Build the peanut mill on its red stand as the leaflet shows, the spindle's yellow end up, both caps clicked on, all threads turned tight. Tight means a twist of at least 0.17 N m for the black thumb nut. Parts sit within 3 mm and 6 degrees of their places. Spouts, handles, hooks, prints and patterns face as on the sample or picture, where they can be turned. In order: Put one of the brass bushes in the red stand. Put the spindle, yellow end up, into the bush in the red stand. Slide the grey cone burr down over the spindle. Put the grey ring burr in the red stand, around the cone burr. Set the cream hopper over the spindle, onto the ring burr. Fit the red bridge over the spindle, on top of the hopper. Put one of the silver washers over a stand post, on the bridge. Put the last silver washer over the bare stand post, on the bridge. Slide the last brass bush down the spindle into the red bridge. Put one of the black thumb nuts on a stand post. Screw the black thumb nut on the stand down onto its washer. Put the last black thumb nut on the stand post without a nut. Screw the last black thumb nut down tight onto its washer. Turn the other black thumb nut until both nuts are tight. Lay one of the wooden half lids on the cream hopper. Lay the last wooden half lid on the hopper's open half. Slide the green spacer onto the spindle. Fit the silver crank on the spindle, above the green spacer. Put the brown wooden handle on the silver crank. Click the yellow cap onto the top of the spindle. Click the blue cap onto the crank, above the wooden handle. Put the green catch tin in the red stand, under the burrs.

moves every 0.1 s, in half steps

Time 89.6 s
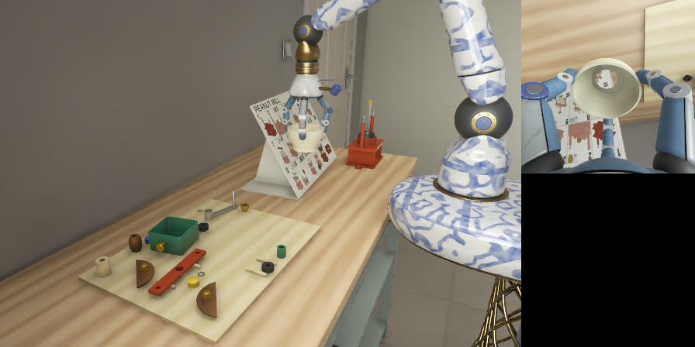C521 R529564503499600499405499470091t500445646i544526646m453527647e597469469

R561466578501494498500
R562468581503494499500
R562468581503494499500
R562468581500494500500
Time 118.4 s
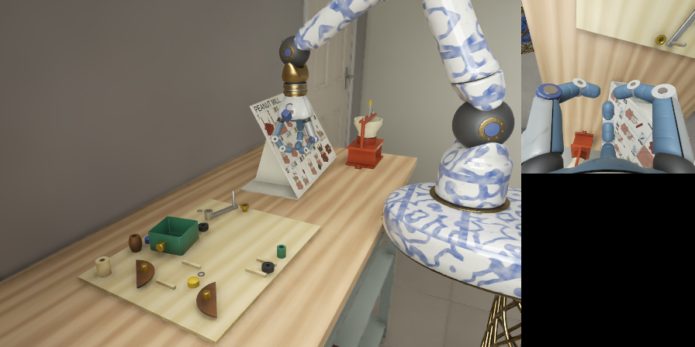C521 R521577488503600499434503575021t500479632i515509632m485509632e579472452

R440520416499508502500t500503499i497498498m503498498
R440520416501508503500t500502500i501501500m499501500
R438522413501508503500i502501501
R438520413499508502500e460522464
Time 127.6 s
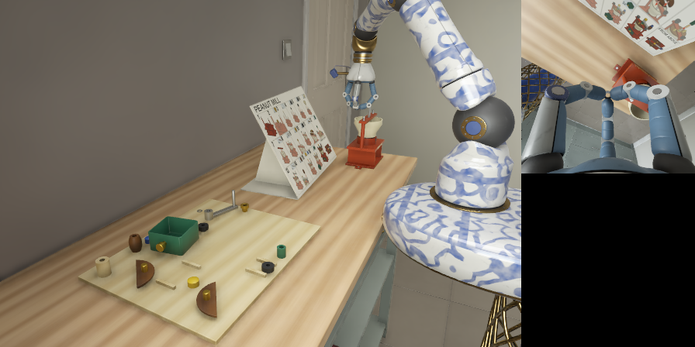C521 R578564562497600498542503591009t500487632i511506632m489506632e583483486

R546514564500510500500
R533524544503508499500
R517530523503506499500
R507526509
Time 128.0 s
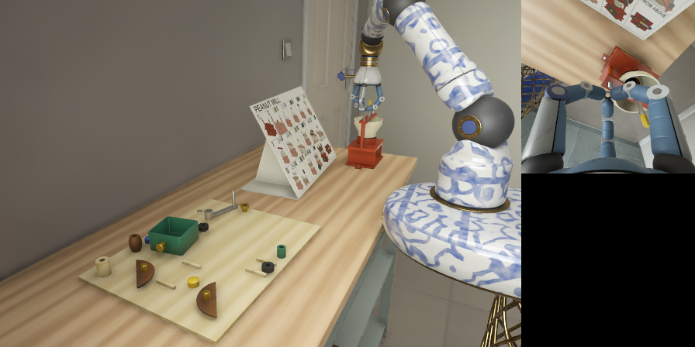C521 R587569575497600498549503587009t500487632i511506632m489506632e584490496

R503520503
R500510500
R500504500
hold
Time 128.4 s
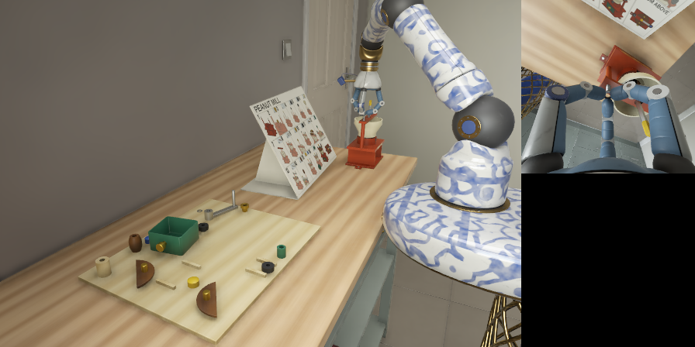C521 R588572576497600499549503587009t500487632i511506632m489506632e584490497

hold
hold
R496502499i496498498m505498497
R494504500
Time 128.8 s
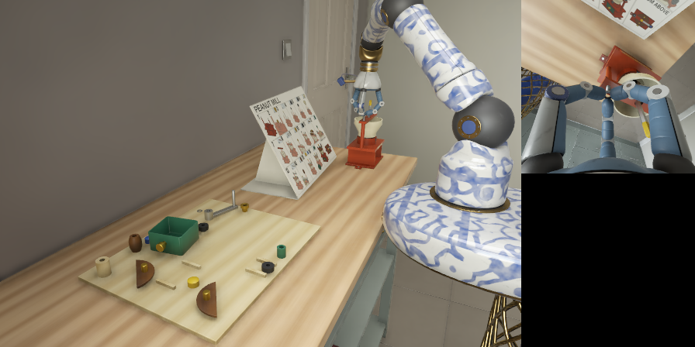C521 R587573575497600499549502587009t500487632i511506632m489506632e584490497

R496506500
R502506501
R504506500
R504506500
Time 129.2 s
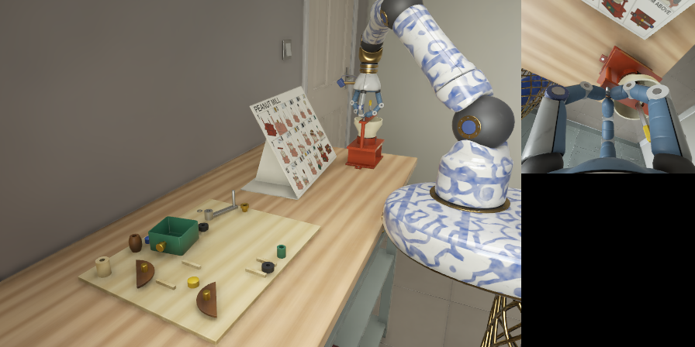C521 R588574576497600499549503587009t500487632i511506632m489506632e584491497

R502510501
R500512500
hold
hold
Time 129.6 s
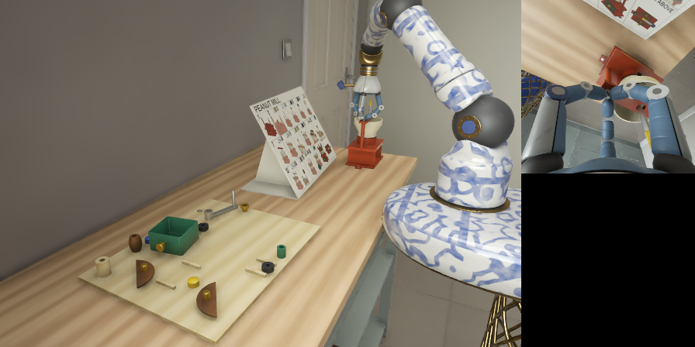C521 R588576576497600499549502587009t500487632i511506632m489506632e584491498

hold
R500502500497500501500
R500504500
R500506500
R500506500
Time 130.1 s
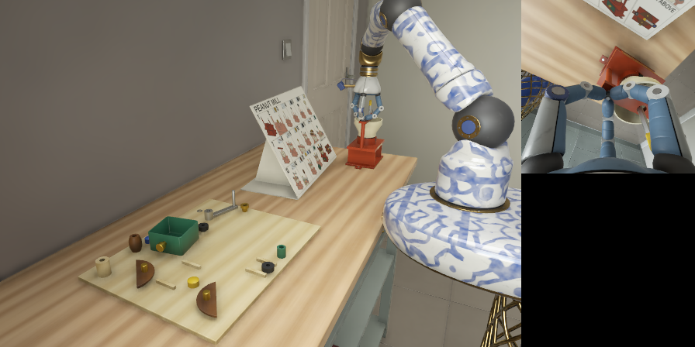C521 R588577576497600498549504587009t500487632i511506632m489506632e584492498

R500504500
hold
hold
Ri497499498m503498498
Rt500501499i499500499m501499499
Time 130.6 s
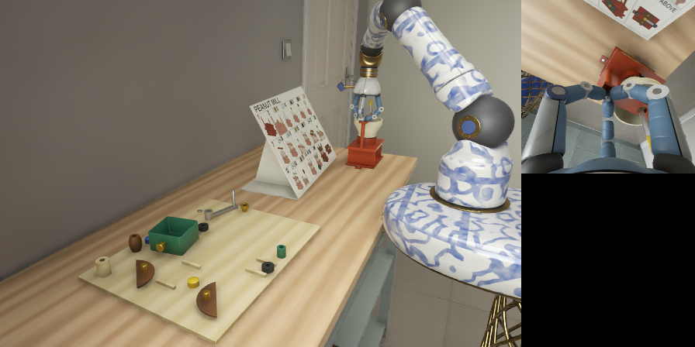C521 R588577576497600498549504587009t500487632i511506632m489506632e584492499

Rt500499500i501500500m499500500
Rt500498500i501501500m499501500
Rt500497500i502501500m498501500
Rt500494500i506504500m494503500
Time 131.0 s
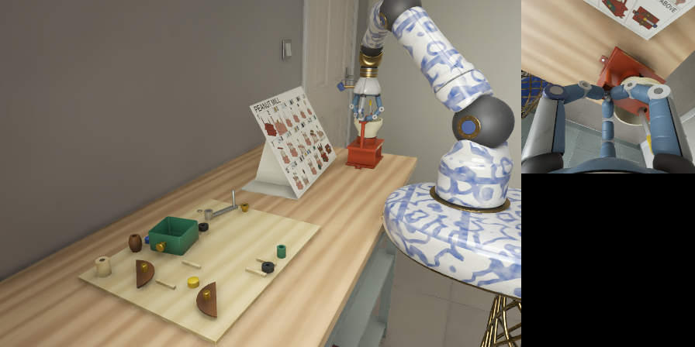C521 R588577576497600498549504587013t500485632i512507632m488507632e584492499

Rm495503500
hold
hold
hold
R500498500
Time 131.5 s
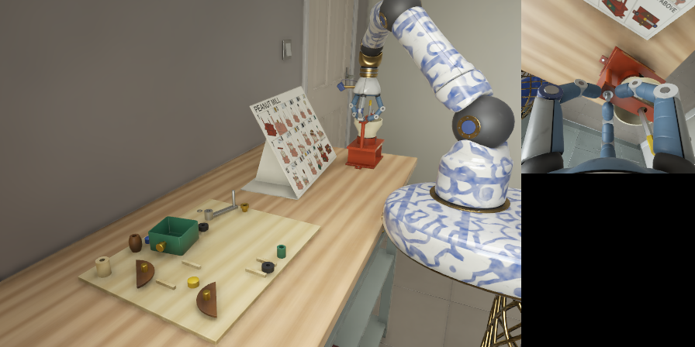C521 R588577576497600498549504587023t500480632i517510632m483510632e584492499

R500490500
R500476500
R500454500
R501432498
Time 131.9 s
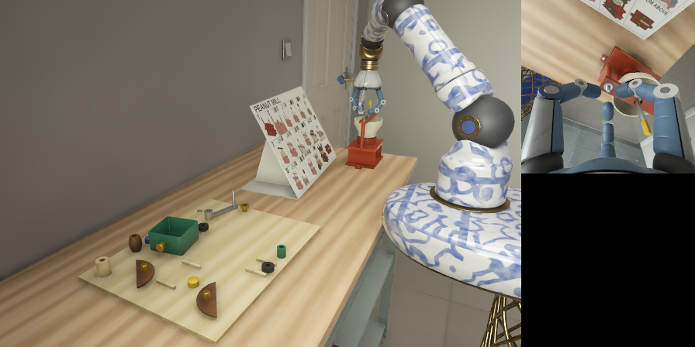C521 R588570576497600498549504587023t500480632i517510632m483510632e585491497

R498410493500498500500
R497396486t500501500
R492394471499496502500i499500500m501500500
R485402454
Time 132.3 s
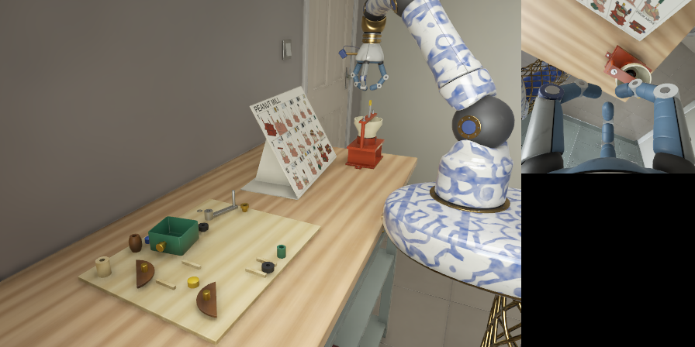C521 R586548571496600498547503588022t500481632i517510632m483510632e588484492

R475414435500496500500
R465430423500496500500e500456425
R454448412498496499500
R444464409498496499500
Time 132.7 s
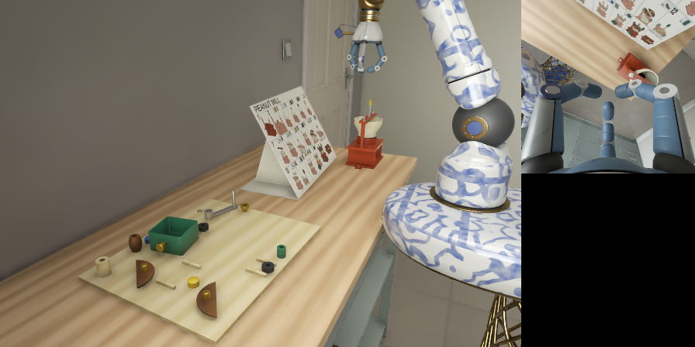C521 R577533553496600499544503590022t500481632i517510632m484510632e589474475

R435480410498496499500
R430492412498496499500
R424502418498496499500
R419508421498496499500
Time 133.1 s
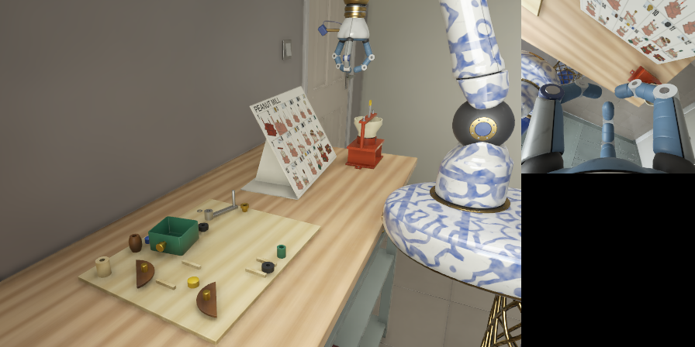C521 R561532535497600499542502591022t500481632i517510632m484510632e594468460

R415514426500496500500
R413518429499496502500
R412520433499496502500
R409524436499496502500
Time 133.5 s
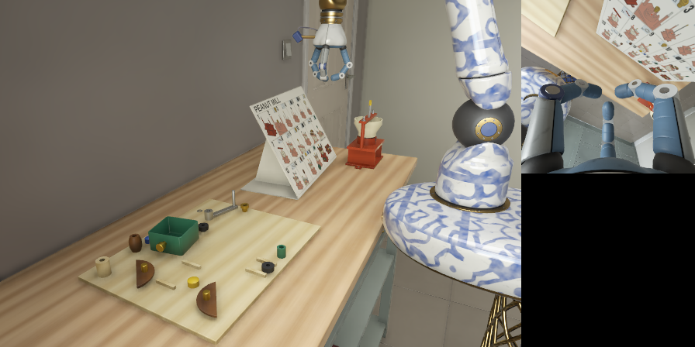C521 R542536519497600499539502592022t500481632i517510632m484510632e594467455

R409528441499496502500
R406530442500496500500
R407534446500496500500
R406538448499496502500
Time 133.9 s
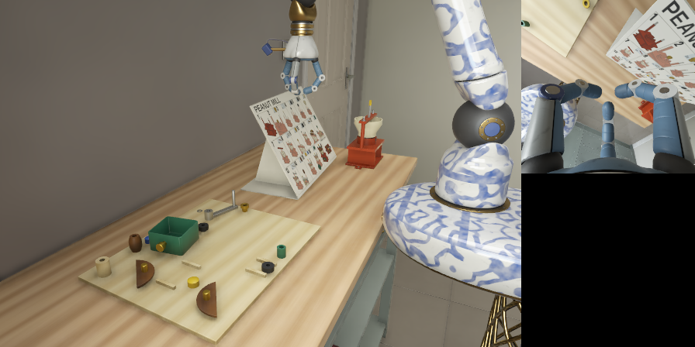C521 R521543507497600499536502593022t500481632i517510632m484510632e585469453

R405540452501496503500
R405542456501496503500
R406546461
R407548463499496502500
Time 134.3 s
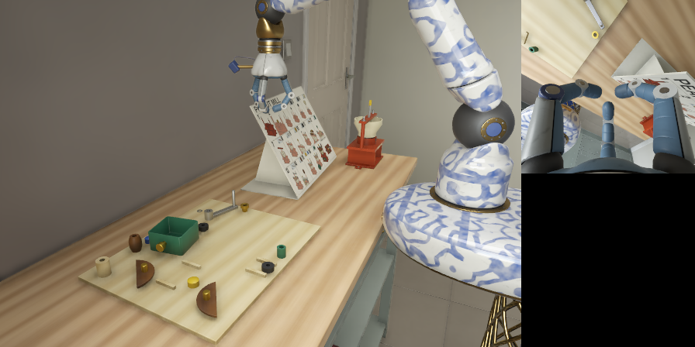C521 R500553497497600499534502594022t500481632i517510632m484510632e571476452

R408552466
R406558467501496503500
R409560475501496503500
R410564477501496503500
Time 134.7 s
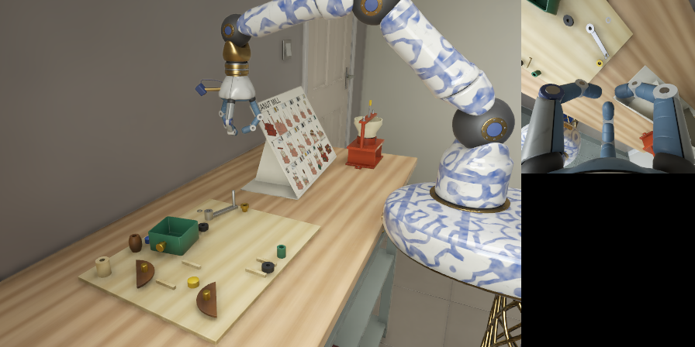C521 R480566490497600499531502595022t500481632i517510632m484510632e555488452

R413572481501496503500
R417578482501496503500
R425584485501494503500
R434588488
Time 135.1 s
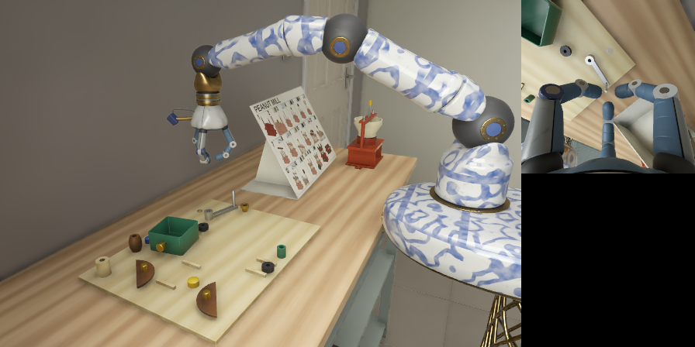C521 R463584485497600500528501596022t500481632i517510632m484510632e541506455

R445594492501496503500
R458596497501496503500
R478582501
R490568503501498503500
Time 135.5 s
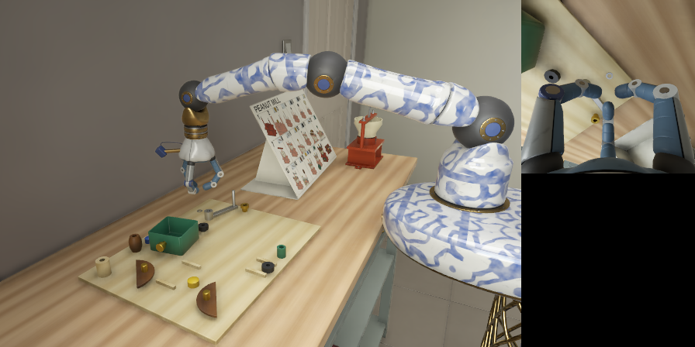C521 R456603484496600500526501597022t500481632i517510632m484510632e534524457

R497546503
R499524502
R501510503500500500500
R499504502
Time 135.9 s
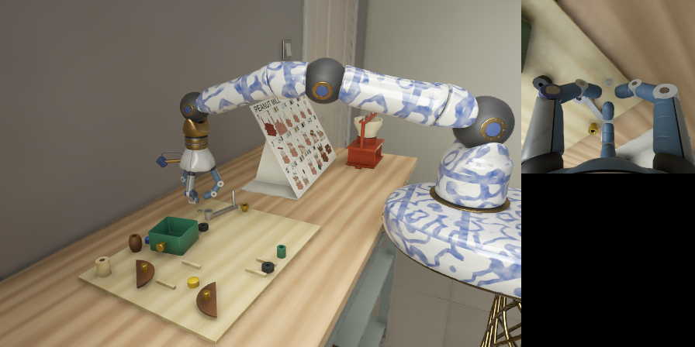C521 R455609484496600500526501597022t500481632i517510632m484510632e533527457

hold
hold
hold
hold
R499510502
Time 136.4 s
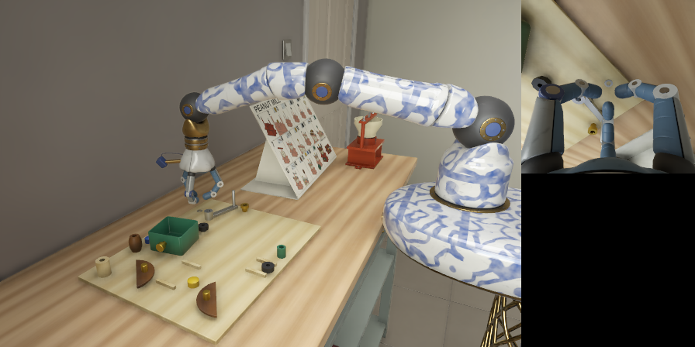C521 R455609484496600500525501597022t500481632i517510632m484510632e533528457

R499522502500498500500
R499532502
R500536500
R500530500
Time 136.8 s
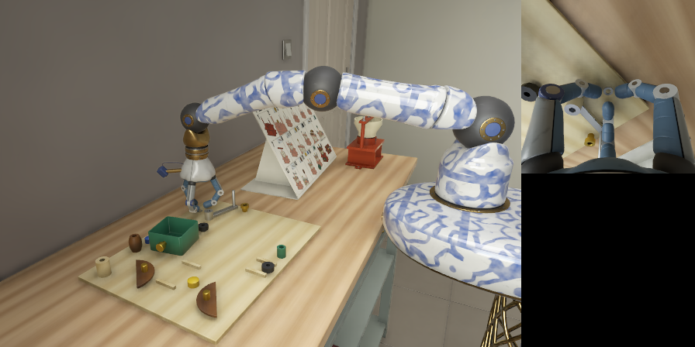C521 R455616484496600500525501597022t500481632i517510632m484510632e532531458

R500518500
R502508501
hold
R500500500
Rt500502500i498499500m501499501
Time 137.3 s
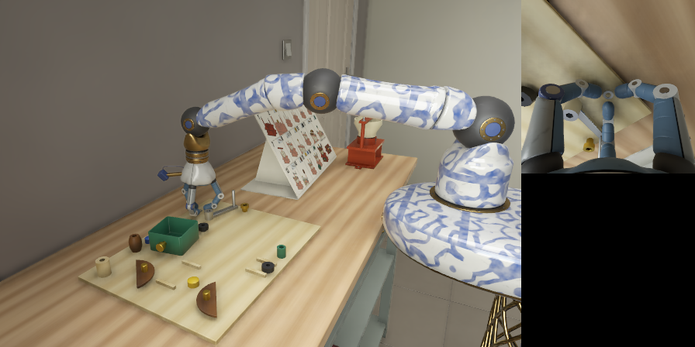C521 R455618484496600500525501597021t500481632i516510632m484509632e532533458

Rt500504500i496498500m503498500
Rt500504500i496497500
Rt500504500i496497500m504498500
Rt500504500i496497500m504498500
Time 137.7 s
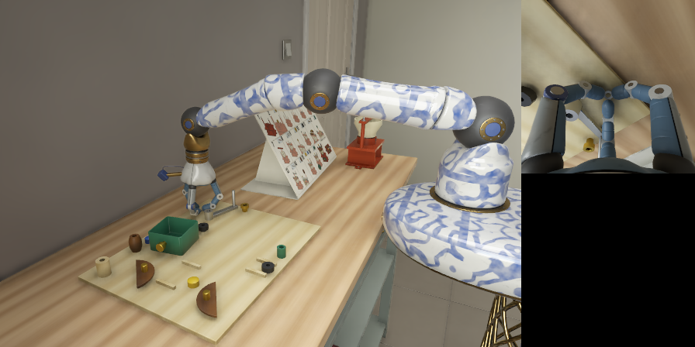C521 R455618484496600500525501597012t500486632i512507633m488507632e532533458

Rt500504500i496498500m503498501
Rt500504500i496498500m504498500
Rt500501499i498499498m501499499
Rt500502497i495497495m504497496
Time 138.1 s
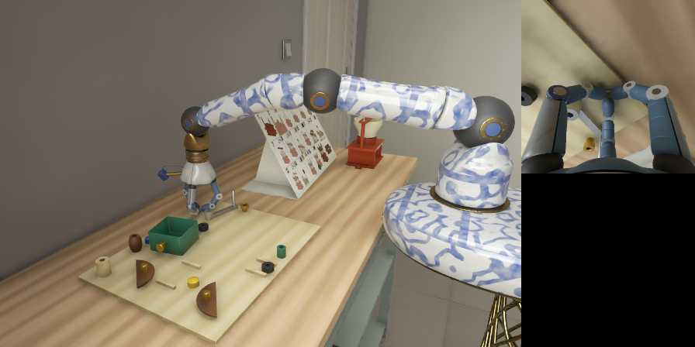C521 R455618484496600500525501597009t500488633i511506633m489507633e532533458

hold
R500500500i495497496
R500492500i495498497
R500480500m504498497
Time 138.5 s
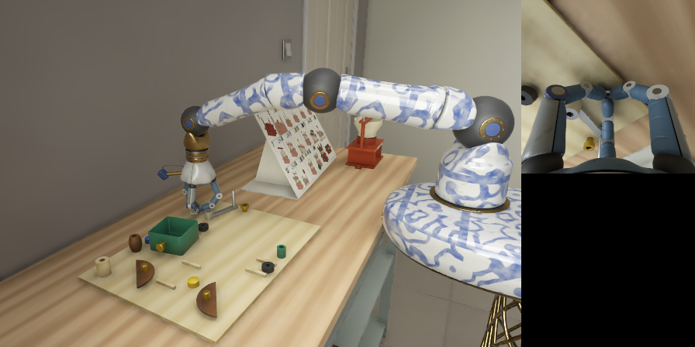C521 R455617484496600500525501597009t500487632i511506632m489506632e532532458

R500464500
R502452501
R502456501
R501468498
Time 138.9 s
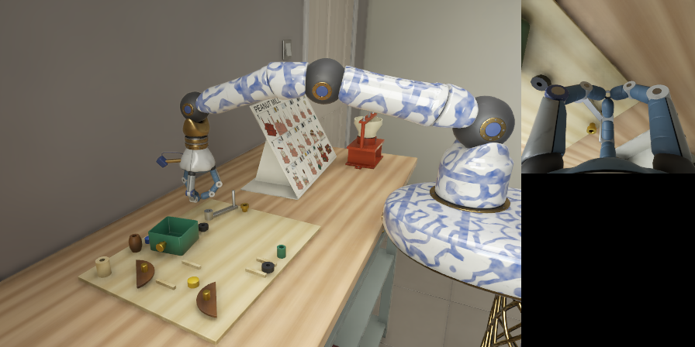C521 R455608484496600500525501597009t500487632i511506632m489506632e533527458

R498484499
R500496500
hold
hold
B500499500
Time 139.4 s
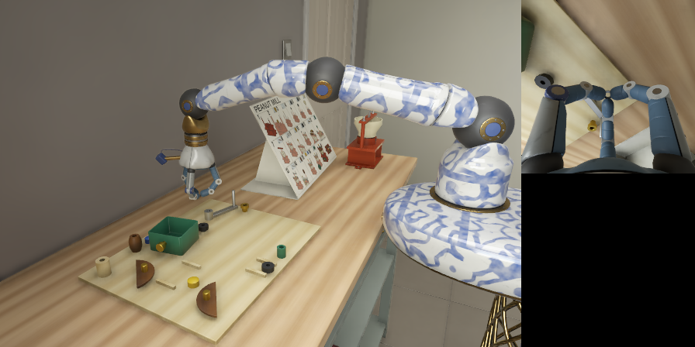C521 R455607484496600500525501597009t500487632i511506632m489506632e533527458

B500491500
B500477500
B500467501
B500466501
